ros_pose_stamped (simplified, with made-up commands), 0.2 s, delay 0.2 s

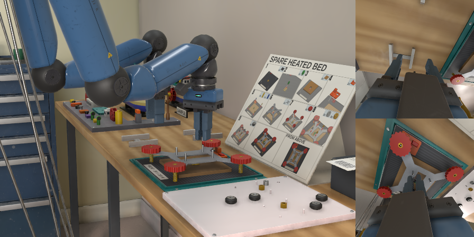R 487 -31 73, 0 0 -100, 60 -80 0, 11. L 447 226 75, 0 1 -100, -1 -100 -1, 64. Base. Camera -97 -1289 405, 37 91 -20, 93 -38 0
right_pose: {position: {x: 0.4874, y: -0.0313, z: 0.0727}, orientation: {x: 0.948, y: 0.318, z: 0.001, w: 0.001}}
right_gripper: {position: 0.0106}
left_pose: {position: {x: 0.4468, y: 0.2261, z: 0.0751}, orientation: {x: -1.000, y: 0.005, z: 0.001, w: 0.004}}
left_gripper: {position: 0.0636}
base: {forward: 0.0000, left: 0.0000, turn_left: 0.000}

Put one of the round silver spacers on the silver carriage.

right_pose: {position: {x: 0.4933, y: -0.0206, z: 0.0733}, orientation: {x: 0.956, y: 0.293, z: 0.001, w: 0.001}}
right_gripper: {position: 0.0005}
left_pose: {position: {x: 0.4468, y: 0.2261, z: 0.0752}, orientation: {x: -1.000, y: 0.005, z: 0.001, w: 0.004}}
